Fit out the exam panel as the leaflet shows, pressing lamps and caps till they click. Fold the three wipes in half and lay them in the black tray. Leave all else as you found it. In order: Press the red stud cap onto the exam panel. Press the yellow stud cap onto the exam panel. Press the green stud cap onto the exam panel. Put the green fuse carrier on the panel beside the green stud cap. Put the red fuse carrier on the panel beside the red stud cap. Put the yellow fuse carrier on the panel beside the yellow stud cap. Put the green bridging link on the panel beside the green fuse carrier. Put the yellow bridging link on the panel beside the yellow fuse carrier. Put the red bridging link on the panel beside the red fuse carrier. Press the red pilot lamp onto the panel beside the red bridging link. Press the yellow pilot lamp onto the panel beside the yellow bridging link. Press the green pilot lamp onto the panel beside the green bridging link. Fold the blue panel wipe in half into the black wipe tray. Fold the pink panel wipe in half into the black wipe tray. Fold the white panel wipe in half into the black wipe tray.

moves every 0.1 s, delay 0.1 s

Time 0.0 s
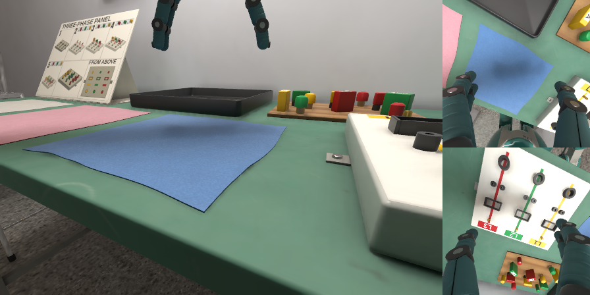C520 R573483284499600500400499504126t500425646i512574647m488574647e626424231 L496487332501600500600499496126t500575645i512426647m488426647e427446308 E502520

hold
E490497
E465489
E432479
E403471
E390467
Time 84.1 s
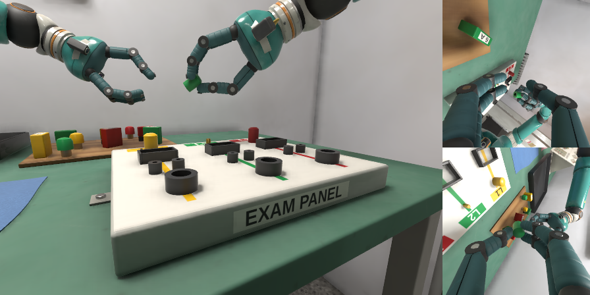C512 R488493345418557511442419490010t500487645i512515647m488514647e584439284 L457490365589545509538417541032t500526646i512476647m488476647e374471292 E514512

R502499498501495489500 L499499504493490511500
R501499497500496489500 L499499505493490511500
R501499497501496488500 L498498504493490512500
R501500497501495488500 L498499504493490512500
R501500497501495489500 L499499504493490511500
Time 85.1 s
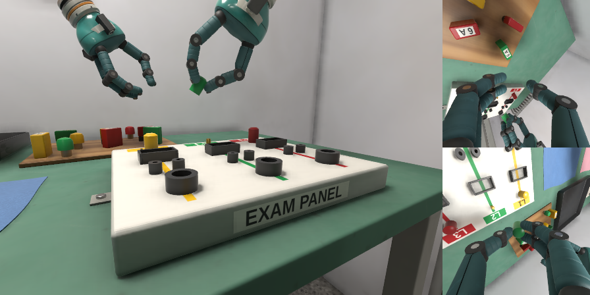C512 R491494342450587501416452475010t500487646i512515647m488514647e564424282 L455491370553582519544454577032t500526646i512476647m488476647e382463300 E514512

R500501498501496489500 L500500504493491511500
R500501498501496489500e485499501 L500500503493490511500
R500502497501495488500 L501501503493490511500
R502504497501495488500e487503502 L501503505493490511500
R502506497501496489500 L501505507493490511500
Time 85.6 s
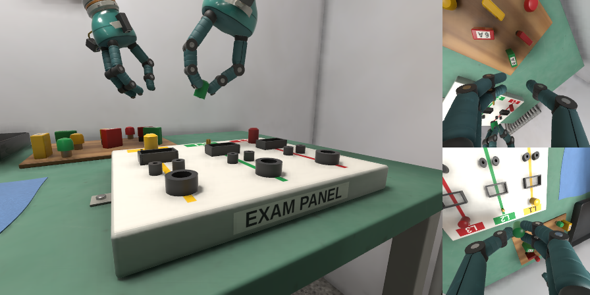C512 R492495340471596499410472466010t500487646i512515647m488514647e556425283 L454492372532594515536473589032t500526646i512476647m488476647e391462309 E514512

R502508497501496490500 L503506507493490511500
R501509497501496489500 L504508506493491511500
R500511498501496490500e484505503 L505510504494492510500
R499510500501496491500e488509505 L505510503494492509500
R499509500500497492500 L505509503495493508500
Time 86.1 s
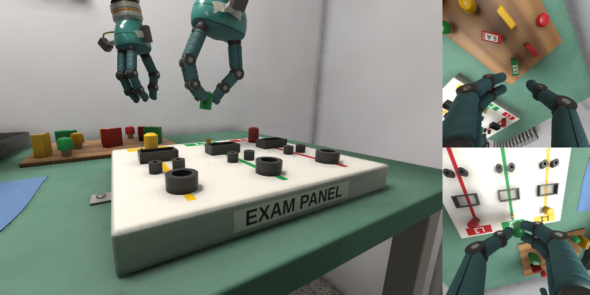C512 R493500339489599499409490459010t500487646i512515647m488514647e548427284 L456496375511599506524491597032t500526646i512476647m488476647e403462317 E514512

R499508500500497493500 L505508503496494507500
R499506500501498494500 L503507502497495506500
R499505500501499496500 L503504501497496504500
R500503499500499497500 L502503501498498503500
R500502500500499498500 L502503501499499502500
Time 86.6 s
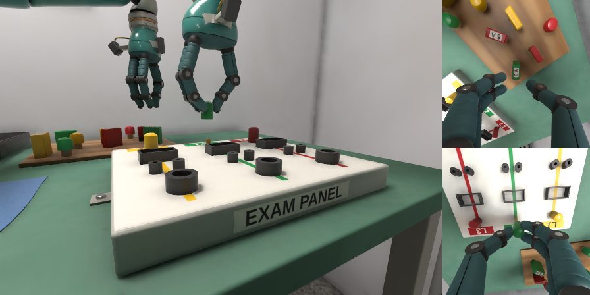C512 R493503339499600499410499456010t500487646i512515647m488514647e543428285 L458499376501600500516499599032t500526646i512476647m488476647e411462320 E514512

R500501500
R500501500
hold
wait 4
R500501500
R500503500
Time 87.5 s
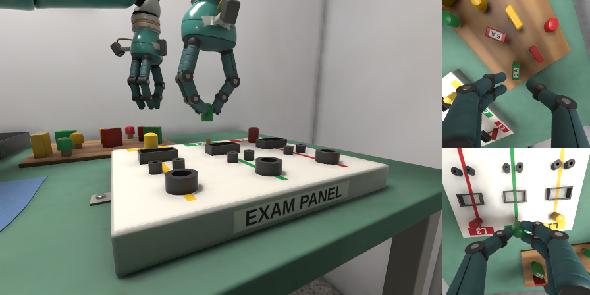C512 R493503339500600500410500456010t500487646i512515647m488514647e542429285 L458500376501600500516500599032t500526646i512476647m488476647e411462320 E514512

R500504500
R500504500501500500500
R501505500
R501505500501500500500
R501505500501500500500
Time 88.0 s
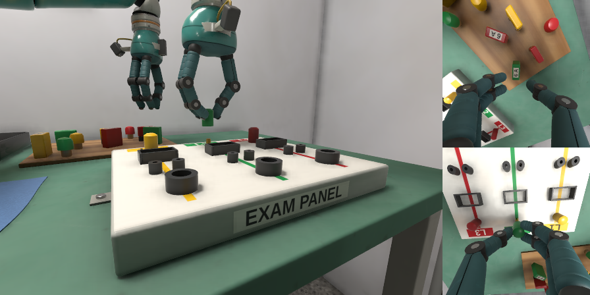C512 R493506339500600501410500455010t500487646i512515647m488514647e543429285 L458500376501600500516500599032t500526646i512476647m488476647e411462320 E514512

R500505500
R500505500
R500505500501500501500
R500505500
R500505500501500500500
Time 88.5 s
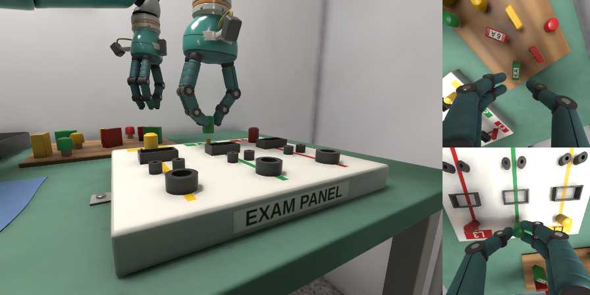C512 R493509339499600502411500455010t500487646i512515647m488514647e544429285 L458500376501600500516500599032t500526646i512476647m488476647e411462320 E514512

R500506500
R500506500
R501505500
R501505500
R500505500
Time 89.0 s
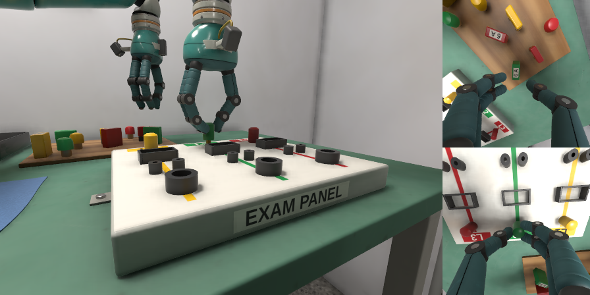C512 R493511339499600503411501455010t500487646i512515647m488514647e544430286 L458500376501600500516500599032t500526646i512476647m488476647e411462320 E514512

R500506500
R500506500
R500505500
R500504500
R500504500
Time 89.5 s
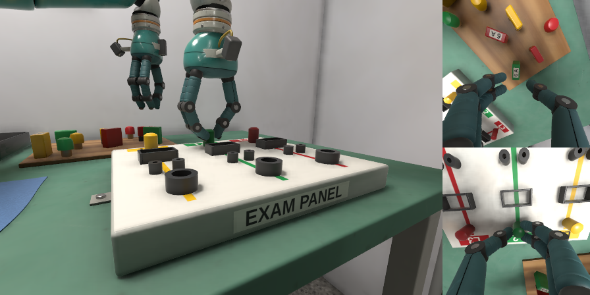C512 R493514339499600503411501455010t500487646i512515646m488514646e544431286 L458500376501600500516500599032t500526646i512476647m488476647e411462320 E514512

R500505500
R500500500
hold
hold
hold
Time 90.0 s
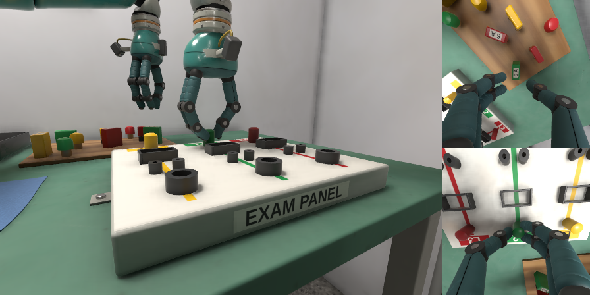C512 R493514339499600503411501455010t500487646i512515646m488514646e544431286 L458500376501600500516500599032t500526646i512476647m488476647e411462320 E514512

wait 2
R500501500t500512495i500490496m500489495
R500503500t500521490i500483493m500482492
R500506500t500529483i500477489m500476488
R500508500i500477489m500476488
R500510500
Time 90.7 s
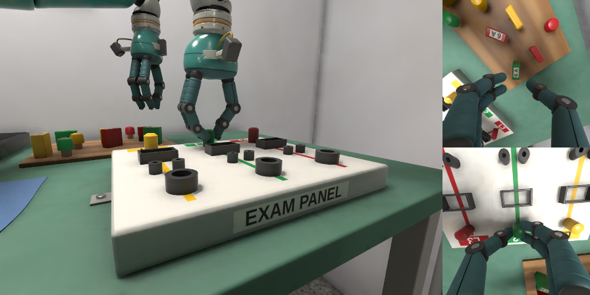C512 R493514339499600503411501455008t500489645i512514646m488513646e544431287 L458500376501600500516500599032t500526646i512476647m488476647e411462320 E514512

R500511500
R500512500
Rt500529483m500478490
R500513500
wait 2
R500513500
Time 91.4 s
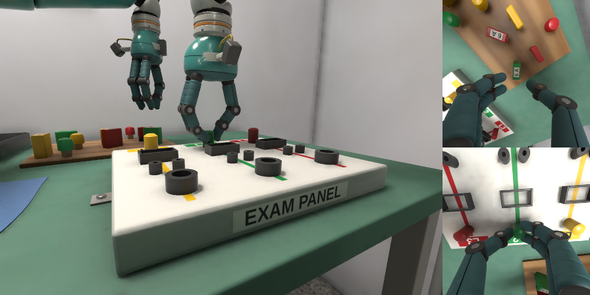C512 R493515340499600503411500455007t500489644i512514645m488513645e544432287 L458500376501600500516500599032t500526646i512476647m488476647e411462321 E514512

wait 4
R500512500
R500509500
R500506500
R500504500
R500501500
R500498500
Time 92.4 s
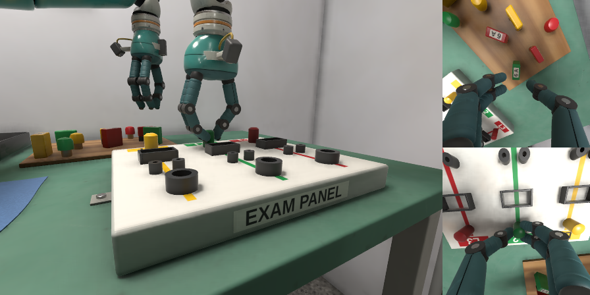C512 R493514339499600503411500455008t500489645i512514646m488513646e544431287 L458500376501600500516500599032t500526646i512476647m488476647e411462320 E514512

R500496500
R500494500
R500493500
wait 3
R500500499
hold
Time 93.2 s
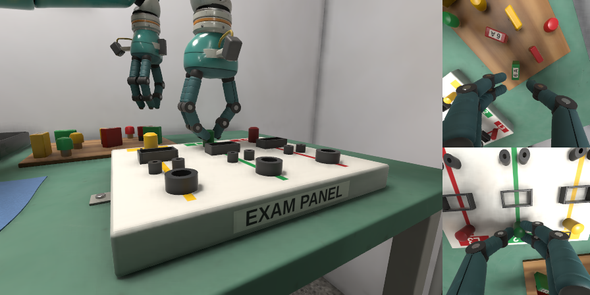C512 R498512342499600503411501454008t500489645i512514646m488514646e549429290 L462497378501600500514500599032t500526646i512476647m488476647e416460322 E514512

R500499499
hold
Rt500519490i500484494m500484494
Rt500505498i500496499m500496499
Rt500499500i500501500m500501500
Rt500498500i500502500m500502500
Rt500497499i500503499m500503499
Rt500494500i500505500m500505500
Rt500487500i500512500m500511500
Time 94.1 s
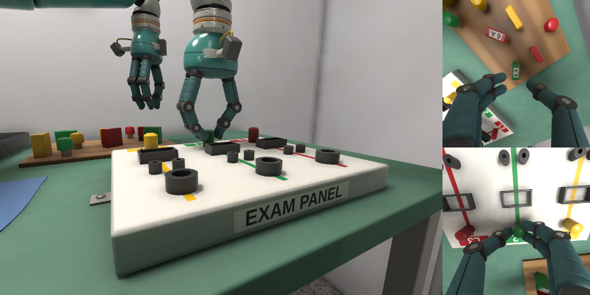C512 R493514339499600503411501455017t500484645i512518646m488518646e544431286 L458500376501600500516500599032t500526646i512476647m488476647e411462320 E514512

Rt500490500i500509500
Ri500504500m500505500
Rt500498500
Rm500499500
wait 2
R500496501
R500491501
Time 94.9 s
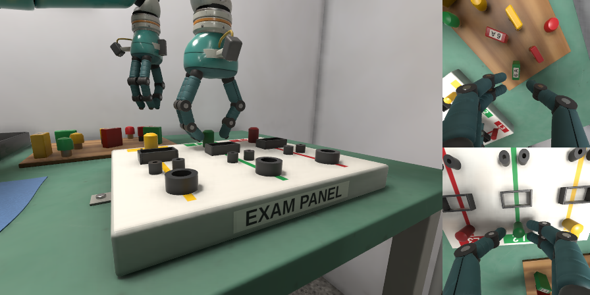C512 R493514339499600503411501455034t500474645i512525646m488525647e544431286 L458500376501600500516500599032t500526646i512476647m488476647e411462320 E514512

R500486500
R500482499499500500500
R501474499
R504468498498500500500
R516469492498503499500e517487494
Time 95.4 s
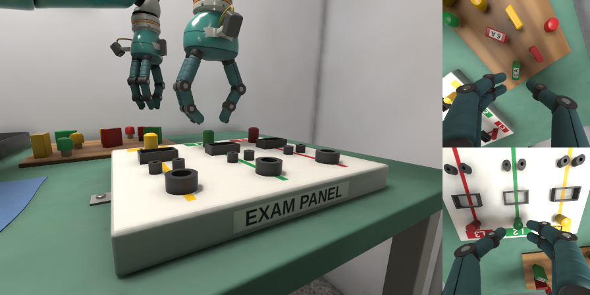C512 R493505339499600502410500455034t500474645i512525646m488525647e544428285 L458500376501600500516500599032t500526646i512476647m488476647e411462320 E514512

R528475486499506499500e534486494
R539485482499508500500e549489493
R544493479499510500500e556496493
R546497479499510500500e556500491
R546497479500510499500e554502487
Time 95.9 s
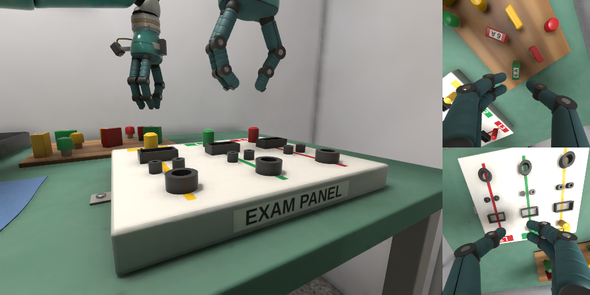C512 R512493330500600500405500468034t500474645i512525646m488525647e571422279 L458500376501600500516500599032t500526646i512476647m488476647e411462320 E514512

R546497478500510499500e549501483
R545498477499509500500e548505481
R545497478499509500500e545505478
R546497479499510500500e541503474
R546497478499510499500e540507473
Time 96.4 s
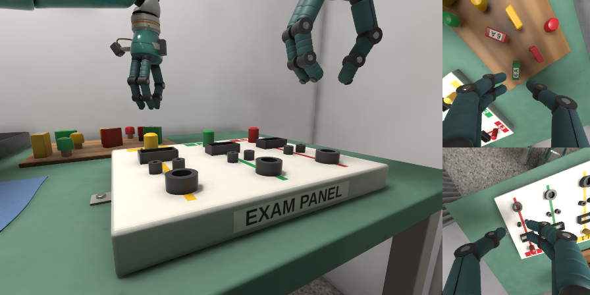C512 R534492319500600501401500484034t500474645i512525646m488525647e592424271 L458500376501600500516500599032t500526646i512476647m488476647e411462320 E514512

R545497478499510499500e538510472
R545497478499510500500
R545497478499509500500
R545497478500509499500e532515466
R545497478500510499500
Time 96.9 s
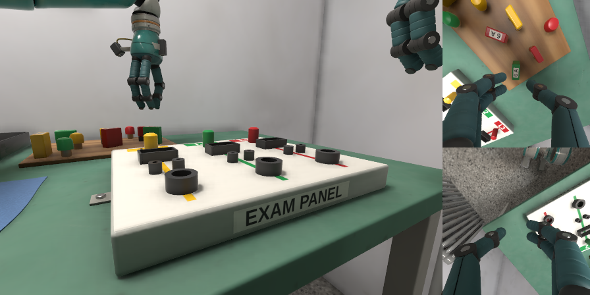C512 R562490306500600500400500504034t500474645i512525646m488525647e616430249 L458500376501600500516500599032t500526646i512476647m488476647e411462320 E514512

R545497478499510500500
R544497479499509500500
R539498481500508500500
R533498484500507499500
R525498488499505499500
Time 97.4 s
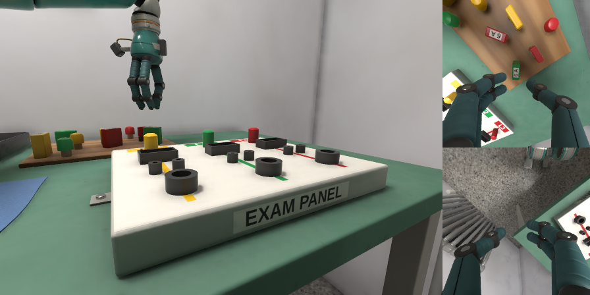C512 R583488295499600501402499520034t500474645i512525646m488525647e626437233 L458500376501600500516500599032t500526646i512476647m488476647e411462320 E514512

R518499492499504500500
R511499495
R505499498
hold
R500500500
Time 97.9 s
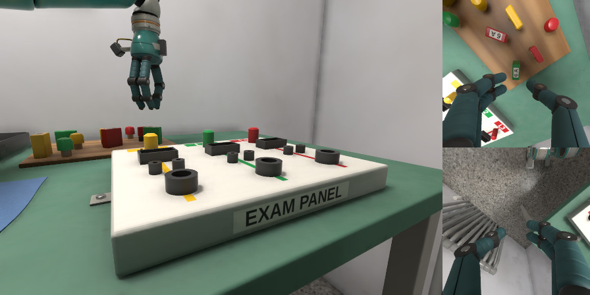C512 R592488291500600500404500526034t500474645i512525646m488525647e628440226 L458500376501600500516500599032t500526646i512476647m488476647e411462320 E514512

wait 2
L500503500
L500507500
L500512500
L500516499
L499518499
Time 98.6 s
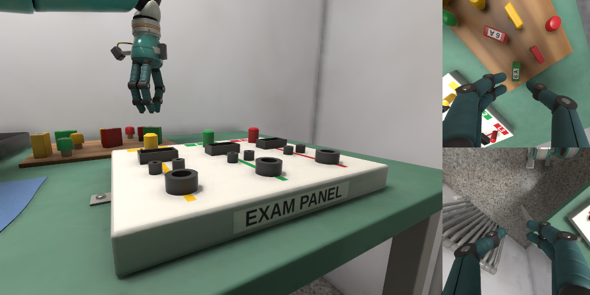C512 R592488291500600500404500526034t500474645i512525646m488525647e628440225 L458503376501600500516500599032t500526646i512476647m488476647e411463320 E514512

L499519500
L500519500
L500517500
L500513500
L499509500
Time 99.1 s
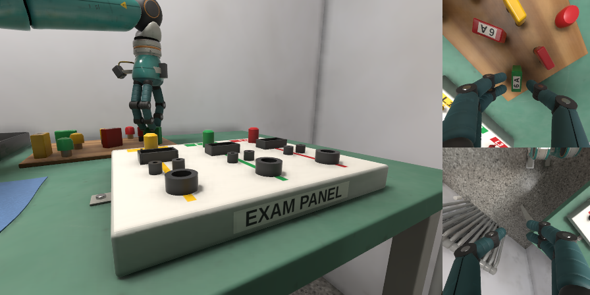C512 R592488291500600500403500526034t500474645i512525646m488525647e628440226 L458513375500600500516500599032t500526646i512476647m488476647e409468320 E514512

hold
L500501500
hold
hold
Lt500494500i500505500m500505500
hold
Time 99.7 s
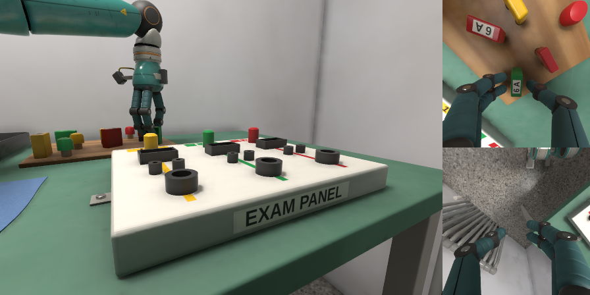C512 R592488291500600500403500526034t500474645i512525646m488525647e628440226 L458515375501600500516500599031t500525646i512477647m488477647e409469320 E514512

Lt500494500i500505500m500505500
Lt500494500i500505500m500505500
Lt500494500i500505500m500505500
Lt500494500i500505500m500505500
Lt500499500i500505500m500505500
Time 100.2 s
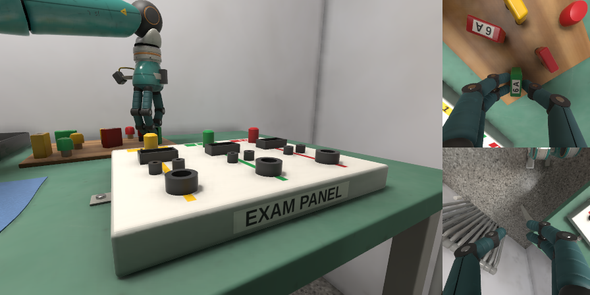C512 R592488291500600500403500526034t500474645i512525646m488525647e628440226 L458515375501600500516500599015t500516646i512484647m488484647e409469320 E514512

Lt500495498i500503499m500503499
Lt500489495i500508497m500508497
Lt500482492i500511495m500511495
Lt500482492i500512495m500512495
Lt500482492i500513495m500513495
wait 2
L500498500
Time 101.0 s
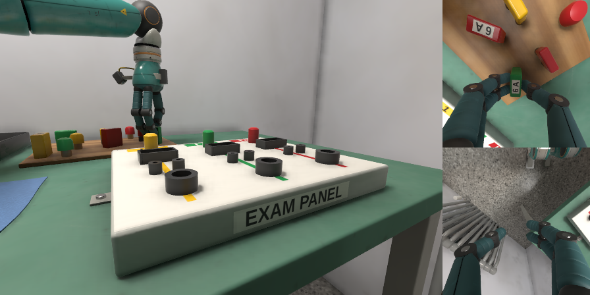C512 R592488291500600500404500526034t500474645i512525646m488525647e628440226 L458515375501600500516500599012t500514645i512485647m488485647e409469320 E514512

L500495500500499501500
L500488500
L500482500
L501473499
L504467497
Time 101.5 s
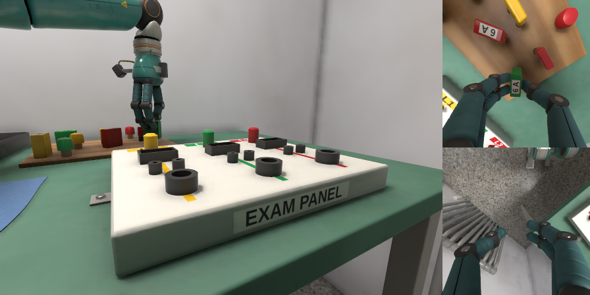C512 R592488291500600500404500526034t500474645i512525646m488525647e628440225 L458510375500600500515500599012t500514645i512485647m488485647e409467320 E514512

L511471488500496500500e503482500
L519479479499492500500e501483499
Re500500500 L524488473500489501500e500487498
L526496470500488501500e500489498
L527499470499488500500e502492499
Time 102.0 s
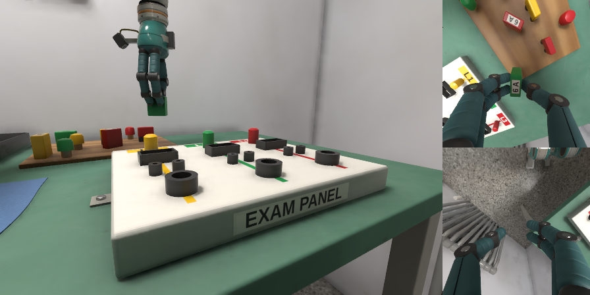C512 R592488291500600500404500526034t500474645i512525646m488525647e628440225 L466498365499600501502499600012t500514645i512485647m488485647e411458319 E514512

L527499470499489499500
L527501469500489500500
L528498470500488500500
L527500470499488500500
L527502470500488500500
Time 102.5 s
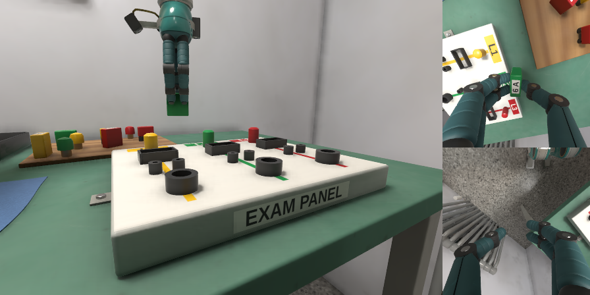C512 R592488291500600500403500526034t500474645i512525646m488525647e628440226 L481497349499600500480500598012t500514645i512485647m488485647e415456321 E514512

L527502469500488499500
L527502470500488499500
L525504472500489500500
L523507475499490500500
L516512483499493500500
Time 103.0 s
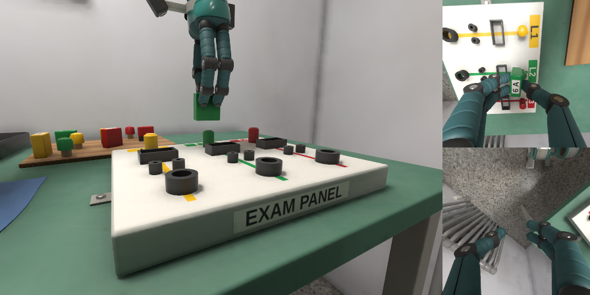C512 R592488291500600500404500526034t500474645i512525646m488525647e628440226 L495499332499600500460499592012t500514645i512485647m488485647e424456323 E514512

L508515490500496500500
L503511496
L501506499
hold
hold
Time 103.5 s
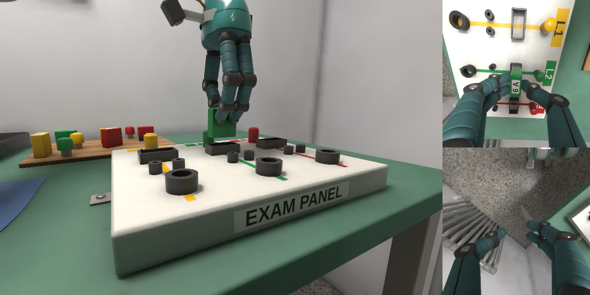C512 R592488291500600500403500526034t500474645i512525646m488525647e628440226 L499504328499600500455500589012t500514645i512485647m488485647e426458324 E514512

hold
L500500500
hold
L500501500499500499500
L500502500498501498500
L500503500498501498500
L500503500498501498500
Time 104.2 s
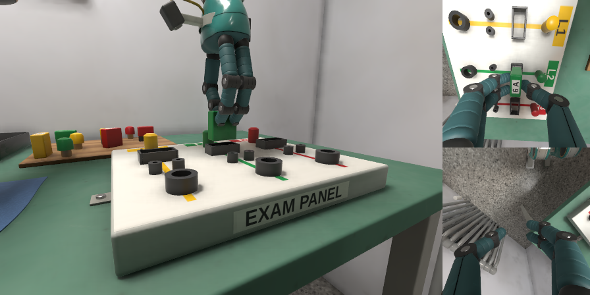C512 R592488291500600500403500526034t500474645i512525646m488525647e628440226 L499505328501600498456502590012t500514645i512485647m488485647e425458324 E514512

L500504500498501498500
L499505500e496499499
L500506500
L500505499m500514494
L500506499
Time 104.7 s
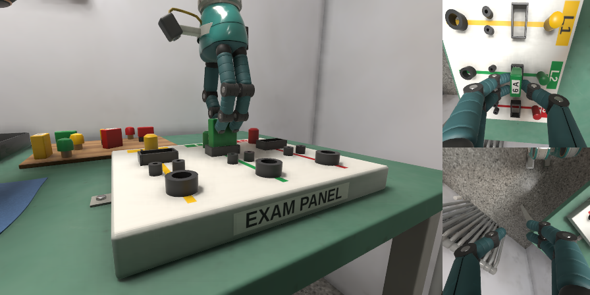C512 R592488291500600500404500526034t500474645i512525646m488525647e628440225 L499508328503600496456505590012t500514645i512485647m488485647e423459324 E514512

L500506500
L500506500
L500505500
L501504499
hold
